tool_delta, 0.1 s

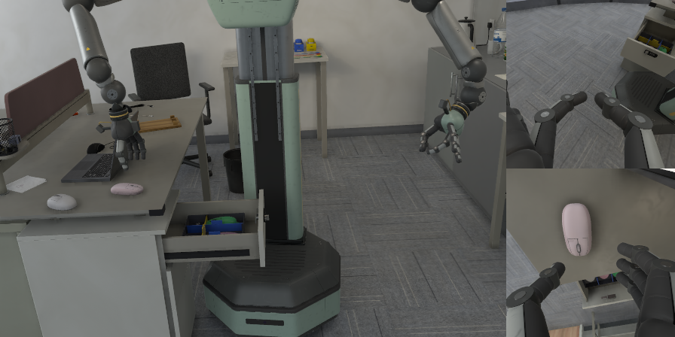R -443 601 1617, 9 100 0, 21 -2 98, 71, tips 0 -45 145, 23 44 147, 0 44 147, -23 44 147. L 502 585 1523, -71 57 -42, -51 0 86, 10, tips 0 15 145, 23 -102 129, 0 -12 147, -23 -101 131. Base. Camera 912, -2 38 93, 100 6 0

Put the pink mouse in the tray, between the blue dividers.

R528489497503503501501t500500500i500500500m500500500r500500500 L500500500500500500501t500500500i500500500m500500500r500498498
